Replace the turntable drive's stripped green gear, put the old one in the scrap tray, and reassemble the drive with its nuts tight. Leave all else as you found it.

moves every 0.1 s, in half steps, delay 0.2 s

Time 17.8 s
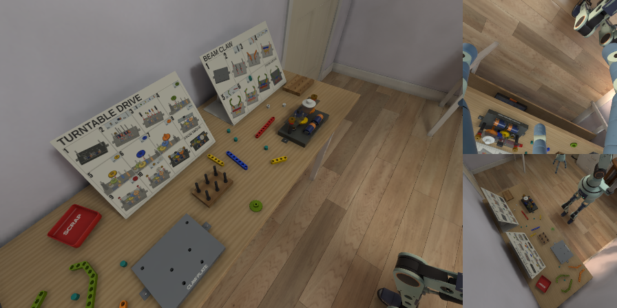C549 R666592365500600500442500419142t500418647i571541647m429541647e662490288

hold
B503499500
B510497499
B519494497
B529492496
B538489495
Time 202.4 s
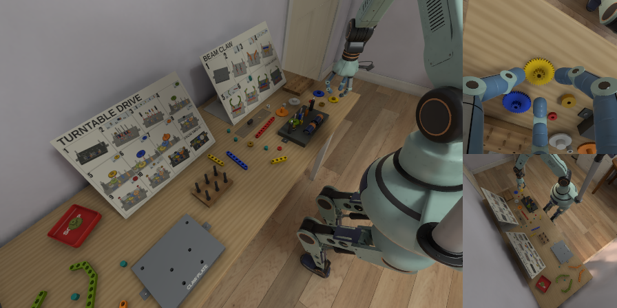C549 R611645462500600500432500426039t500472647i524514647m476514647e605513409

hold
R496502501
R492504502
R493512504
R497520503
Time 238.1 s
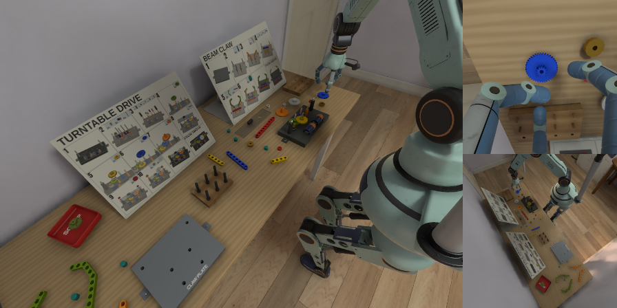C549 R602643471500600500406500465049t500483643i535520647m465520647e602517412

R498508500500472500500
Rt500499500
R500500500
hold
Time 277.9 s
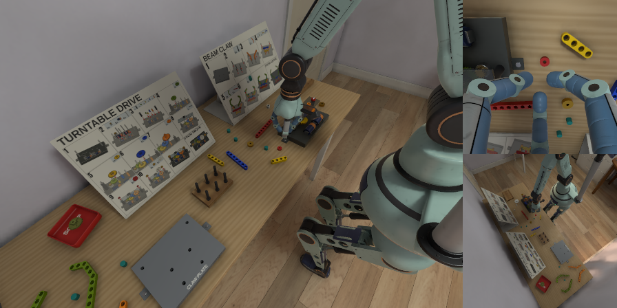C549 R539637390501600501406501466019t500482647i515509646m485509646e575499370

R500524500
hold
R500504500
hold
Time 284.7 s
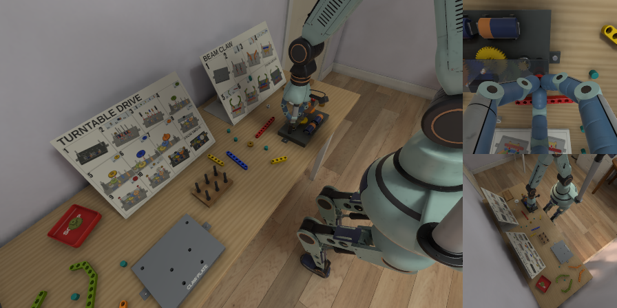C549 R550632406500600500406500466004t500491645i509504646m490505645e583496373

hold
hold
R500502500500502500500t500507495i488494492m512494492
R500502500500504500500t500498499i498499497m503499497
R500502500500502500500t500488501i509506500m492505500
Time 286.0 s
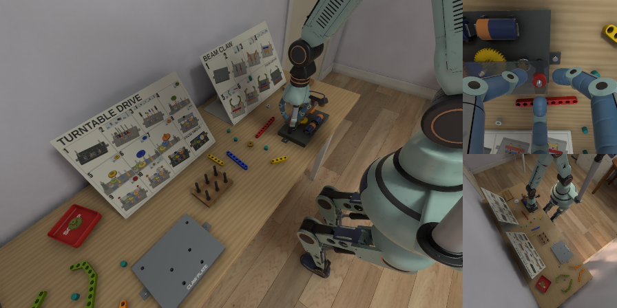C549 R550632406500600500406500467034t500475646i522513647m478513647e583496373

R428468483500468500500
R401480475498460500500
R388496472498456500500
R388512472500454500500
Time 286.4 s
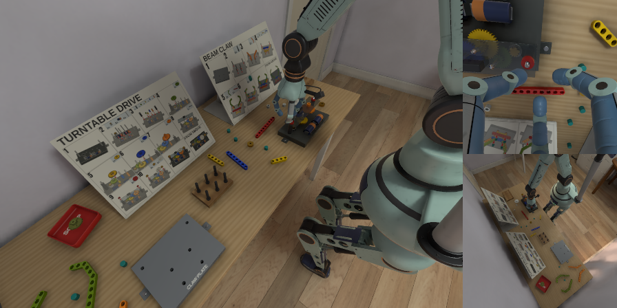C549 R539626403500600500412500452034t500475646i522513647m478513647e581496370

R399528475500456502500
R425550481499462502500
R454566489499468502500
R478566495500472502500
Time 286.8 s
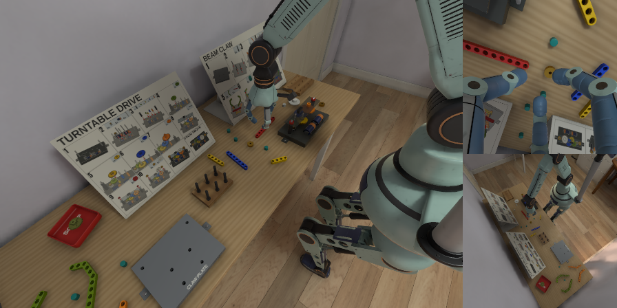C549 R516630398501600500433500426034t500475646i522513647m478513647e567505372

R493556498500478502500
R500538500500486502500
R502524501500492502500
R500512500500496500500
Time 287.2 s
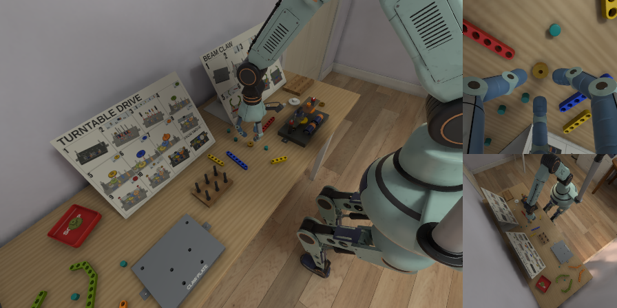C549 R512643397500600500448500414034t500475646i522513647m478513647e560512375

hold
hold
hold
R498500500
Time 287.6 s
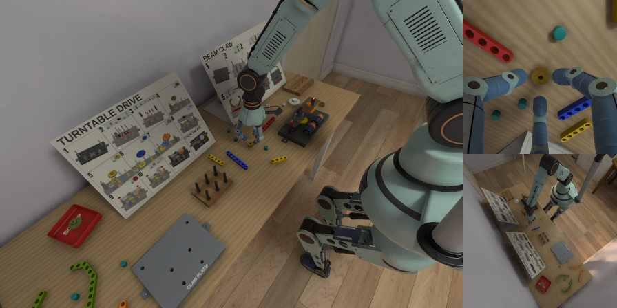C549 R512645397500600500451500413034t500475646i522513647m478513647e559513375

R494504499
R491512498
R493520498
R498528499
R500532500
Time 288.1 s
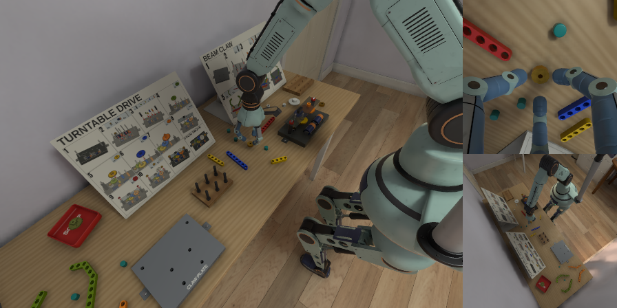C549 R511647396500600500451500413034t500475646i522513647m478513647e557515376

R499524502
R500516502
hold
hold
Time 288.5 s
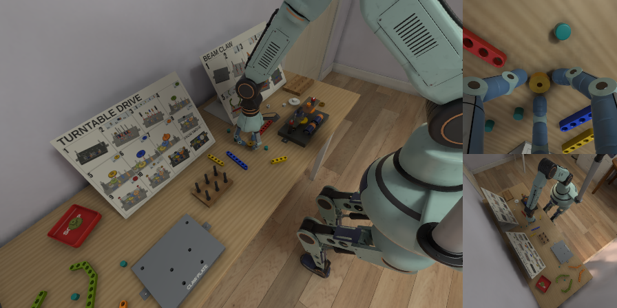C549 R510653396500600500451500413034t500475646i522513647m478513647e555518377

hold
Rt500504500i495497500m505497500
hold
Rt500504500i495497500m505497500
Rt500504501i495497500m505497500
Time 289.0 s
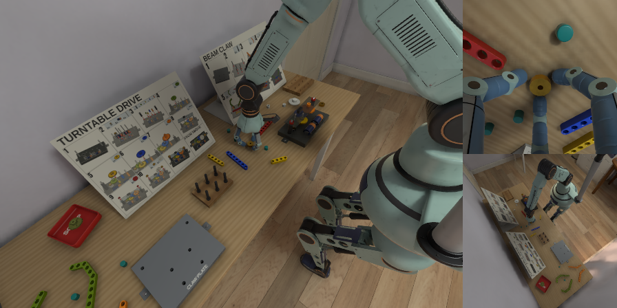C549 R510653396500600500451500413030t500477646i520512647m480512647e555518377

Rt500504501i495497500m505497500
Rt500505500i499500499m501500499
Rt500503498i495497497m505497497
Rt500507496i489494494m510494494
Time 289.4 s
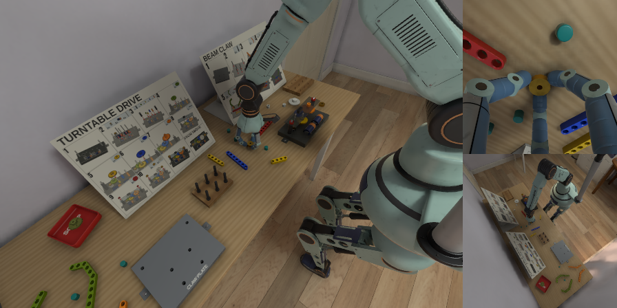C549 R510653396500600500451500413022t500480648i516509648m484509648e555518377

Rt500510495i484490492m515491492
Rt500511495i485491492
hold
hold
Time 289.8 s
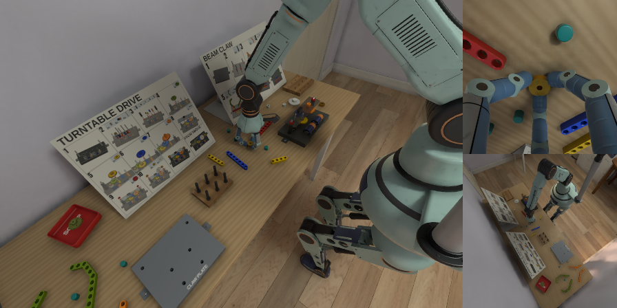C549 R510653396500600500451500413020t500481647i515509646m484509646e555518377

R500494500
R500486500
R500472498
R500458498500496500500
R502432500500484500500
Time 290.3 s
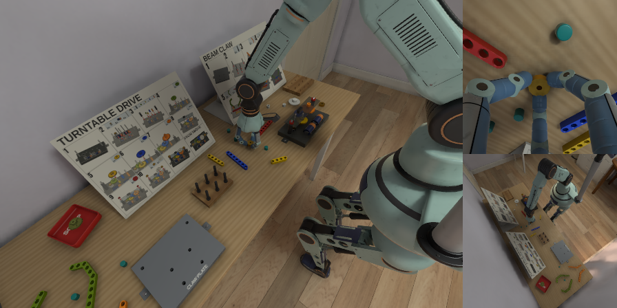C549 R510650396500600500451500413020t500481647i515509646m484509646e556516376

R509410502500470500500
R535406508500460500500
R563414515500456500500
R590446521500456500500
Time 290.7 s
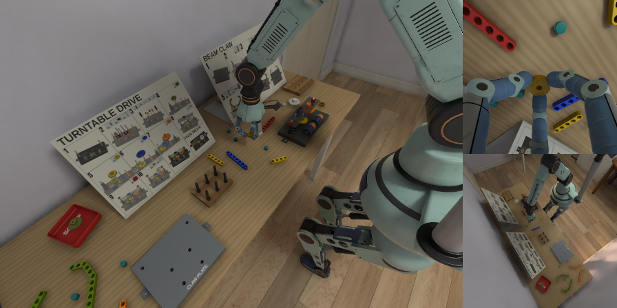C549 R512635397500600500465500406020t500481646i515509646m484509646e567505372

R605478526500456498500
R598496523500460498500
R588500522500466498500
R574500517501472498500
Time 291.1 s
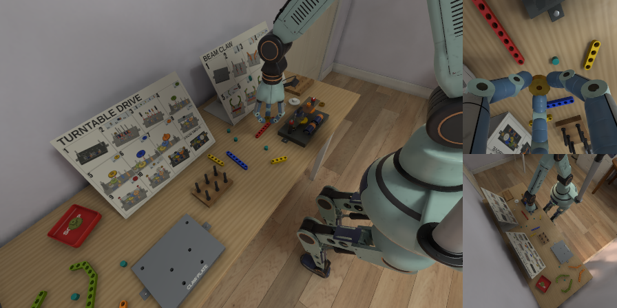C549 R532625401499600500497500400020t500481646i515509646m484509646e581496370

R557500513502478500500
R539500509500486498500
R524500506500492498500
R511500503
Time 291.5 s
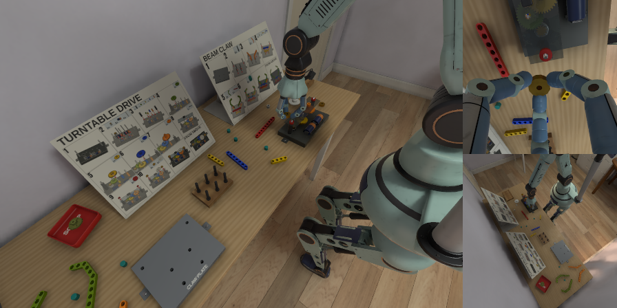C549 R546625404499600500517500401020t500481646i515509646m484509646e586494369

R502500501502498500500
R500500500
hold
R500502500
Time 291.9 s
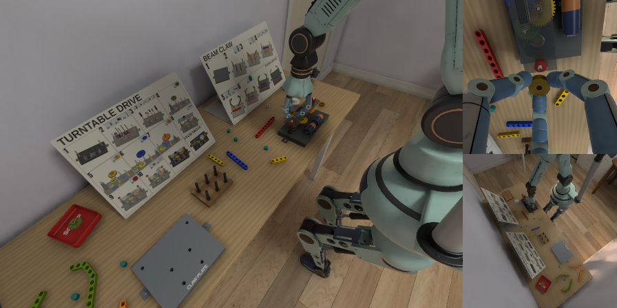C549 R548625405500600500520500402020t500481646i515509646m484509646e587493369

R502512501
R507522504i487492493m514494494
R507524502
R502520501
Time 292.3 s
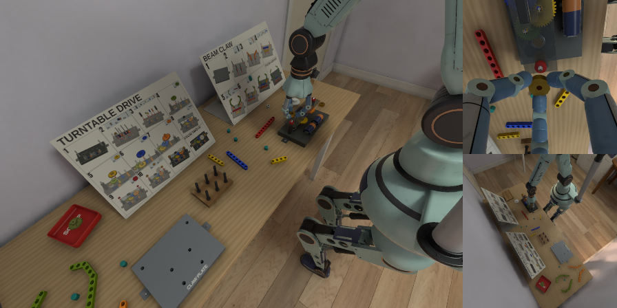C549 R549627405500600500520500402020t500481646i515509646m484509646e586494370

R500512500
R500506502
R500506500t500511495i486492493m514492493
R500506500
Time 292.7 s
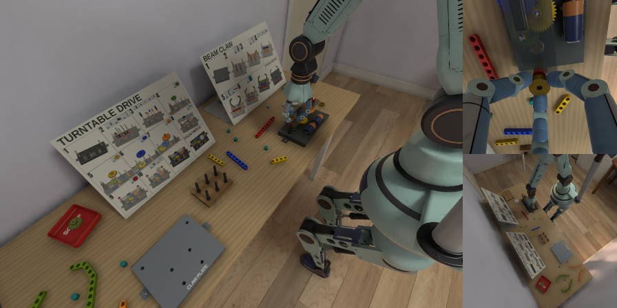C549 R550631406500600500519500402020t500481646i515508647m485509647e584496372

R500506500
hold
R500502500
hold
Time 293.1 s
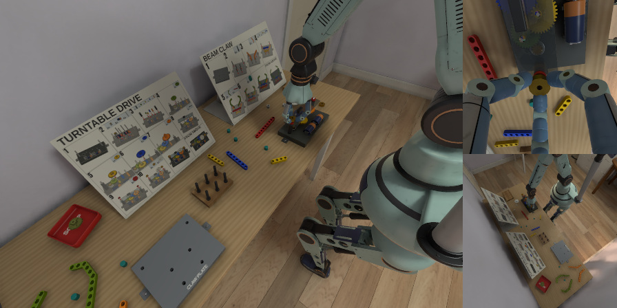C549 R550632406500600500519500402020t500481646i516508647m485509647e583496373

hold
R500502500498544500500
R500502500498586500500
R500502500500602500500
R500502498500604500500i485494493m512491493
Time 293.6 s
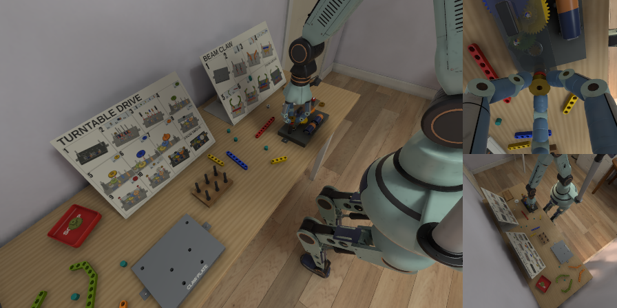C549 R550632406500600500489500401020t500482646i516508647m485510647e583496373

R502502500500604500500
R502502500500606500500
R500502500498606500500
R500502500498604500500
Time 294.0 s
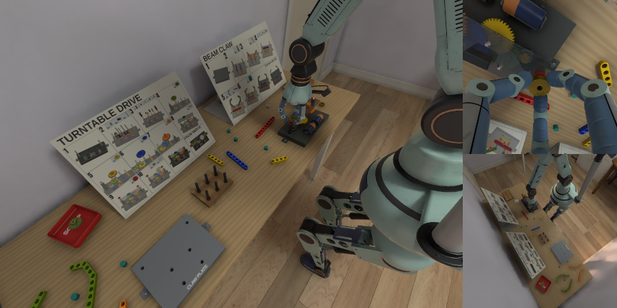C549 R550632406500600500422500437020t500482646i515508647m485510647e583496373

R500502500500602498500
R500502498500604498500
R500502498500604500500
R500502500500604500500
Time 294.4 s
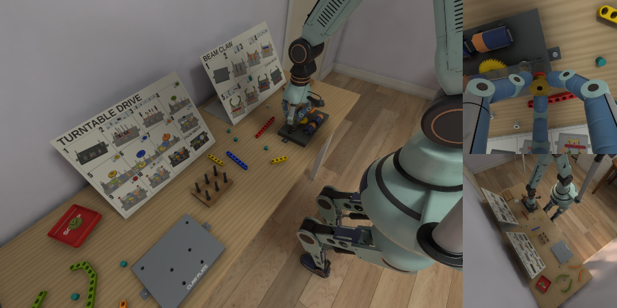C549 R549632406500600500400500510020t500482646i515508647m485510647e583496373

R500502500500604500500i485494493m513490493
R500502500500604500500
R502502500499602502500
R502502500499604502500
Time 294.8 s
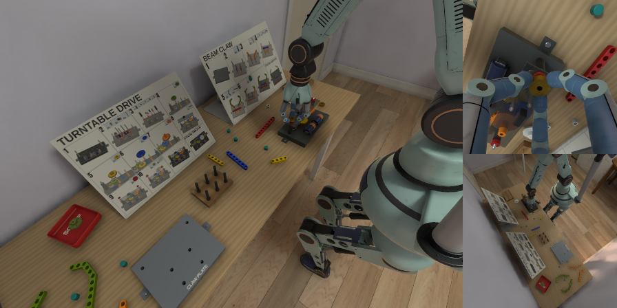C549 R549632406500600500436500577020t500482646i515509647m484509647e583496373

R500502498500604500500
R500502498500602498500
R500502500500602500500
R500502500500604500500
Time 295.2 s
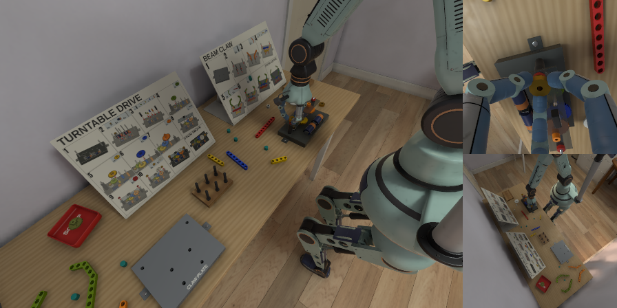C549 R549632406500600500509500600020t500482646i515510647m484509647e583496373

R500502498500604500500
R500502498498604500500
R500502498498604500500
R500502498500604500500
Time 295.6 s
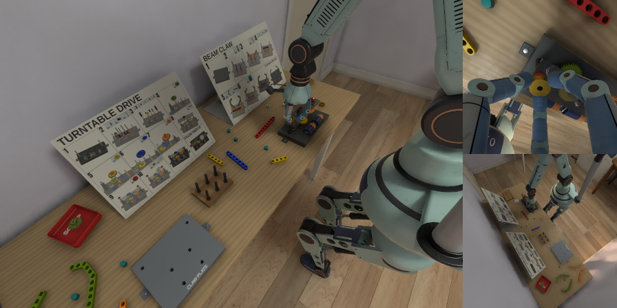C549 R549632406500600500582500557020t500482646i515510647m484509647e583496373

R500502498500604500500
R500502498500602500500
R500502498500602500500
R500502498500596500500
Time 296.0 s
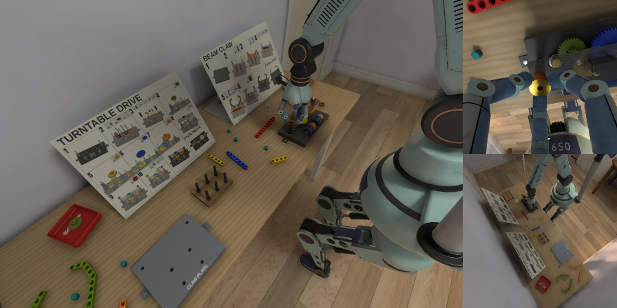C549 R550632406500600500598500483020t500482646i515510647m484509647e583496373

R500502498500560500500
hold
Ri486492492
R500502498500500500500
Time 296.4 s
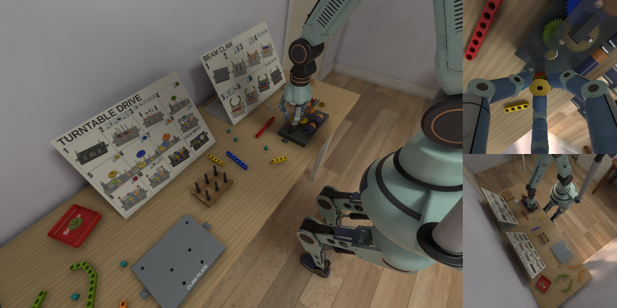C549 R550632406500600500586500449020t500482646i515510647m485509647e583496373

hold
Rm513492493
R500500500500500500500
hold
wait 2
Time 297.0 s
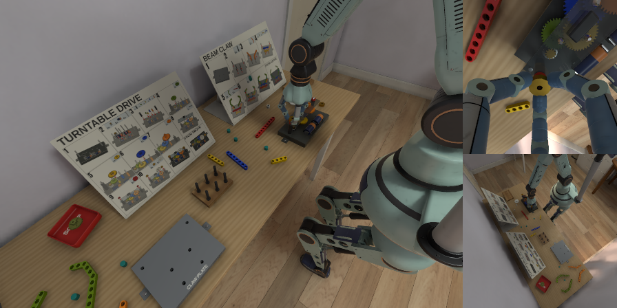C549 R550632406500600500585500448020t500482646i515509647m485509647e583496373

R500502500500496500500t500509496i488493494m512493494
R498502499500494500500t500504499i495497498m505497498
R498502499500494500500t500499500i501500500m499500500
R500502500500486500500t500497500i502501500m497501500
R500502500500450500500t500495500i503502500m496502500
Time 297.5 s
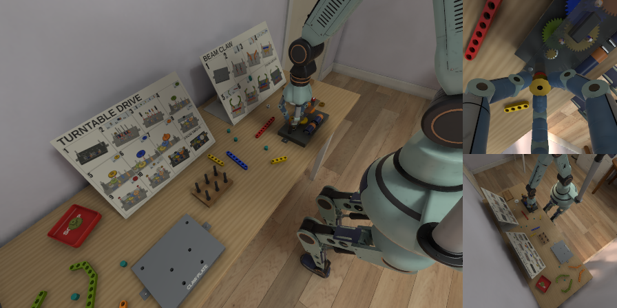C549 R549632406500600500587500451021t500481647i517510647m484509647e583496373

R500502500500412500500t500495500i505502500m495504500
R500500500500396500500t500497500m496503500
R500498500500392500500i502501500
R498498500500390500500
